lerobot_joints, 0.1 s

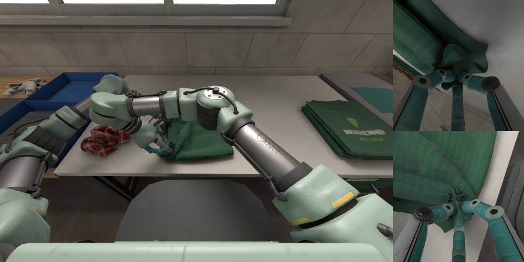R joints 89 -23 -92 71 -164 162 30, 390 120 865, 6 -49 -87, -99 11 -13, 4, tips 0 -8 145, 10 6 145, -9 6 145. L joints 68 43 -62 86 129 -82 -41, 569 139 866, 8 -70 -71, 18 71 -68, 3, tips 0 6 146, 10 -7 145, -9 -7 146. Torso joints 263. Base. Head 0 49. Camera 104 3 1296, 66 0 -75, 0 -100 0
{"right_j1.pos": 89.1, "right_j2.pos": -23.1, "right_j3.pos": -92.2, "right_j4.pos": 71.4, "right_j5.pos": -164.3, "right_j6.pos": 162.4, "right_j7.pos": 29.8, "right_grip.pos": 3, "right_thumb_x.pos": 0.0, "right_thumb_y.pos": -8.2, "right_thumb_z.pos": 145.4, "right_index_x.pos": 10.1, "right_index_y.pos": 6.1, "right_index_z.pos": 145.1, "right_middle_x.pos": -8.5, "right_middle_y.pos": 5.9, "right_middle_z.pos": 144.7, "left_j1.pos": 68.0, "left_j2.pos": 42.9, "left_j3.pos": -62.3, "left_j4.pos": 85.7, "left_j5.pos": 129.3, "left_j6.pos": -82.5, "left_j7.pos": -40.7, "left_grip.pos": 2, "left_thumb_x.pos": 0.0, "left_thumb_y.pos": 5.8, "left_thumb_z.pos": 146.0, "left_index_x.pos": 9.8, "left_index_y.pos": -7.3, "left_index_z.pos": 145.4, "left_middle_x.pos": -8.9, "left_middle_y.pos": -6.7, "left_middle_z.pos": 146.1, "t1.pos": 263.5, "forward.pos": 0.0, "left.pos": 0.0, "turn_left.pos": 0.0, "pan.pos": 0.0, "tilt.pos": 48.7}

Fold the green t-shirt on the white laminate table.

{"right_j1.pos": 88.2, "right_j2.pos": -22.6, "right_j3.pos": -90.4, "right_j4.pos": 71.3, "right_j5.pos": -164.7, "right_j6.pos": 161.3, "right_j7.pos": 30.0, "right_grip.pos": 27, "right_thumb_x.pos": 0.0, "right_thumb_y.pos": 21.7, "right_thumb_z.pos": 122.5, "right_index_x.pos": -25.0, "right_index_y.pos": -15.2, "right_index_z.pos": 109.8, "right_middle_x.pos": 26.3, "right_middle_y.pos": -15.7, "right_middle_z.pos": 109.5, "left_j1.pos": 68.7, "left_j2.pos": 42.7, "left_j3.pos": -62.7, "left_j4.pos": 84.7, "left_j5.pos": 129.4, "left_j6.pos": -83.5, "left_j7.pos": -40.7, "left_grip.pos": 30, "left_thumb_x.pos": 0.0, "left_thumb_y.pos": -26.2, "left_thumb_z.pos": 120.6, "left_index_x.pos": -25.4, "left_index_y.pos": 14.6, "left_index_z.pos": 110.8, "left_middle_x.pos": 28.1, "left_middle_y.pos": 16.3, "left_middle_z.pos": 109.0, "t1.pos": 263.5, "forward.pos": 0.0, "left.pos": 0.1, "turn_left.pos": 0.0, "pan.pos": 0.0, "tilt.pos": 48.7}
